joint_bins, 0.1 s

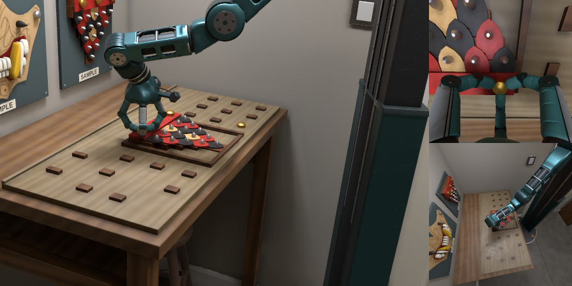R joints -1 36 42 -25 -109 -39, 503 -37 45, 1 0 -100, 78 62 1, 21, tips 0 -20 135, 16 9 135, -16 9 136. Torso joints 829. Base. Camera 336 1295 601, -2 -92 -39, -100 -1 7

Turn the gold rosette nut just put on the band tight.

133 136 113 152 128 166 11 128 128 128 128 128 128 128 128 128 128 128 128 128
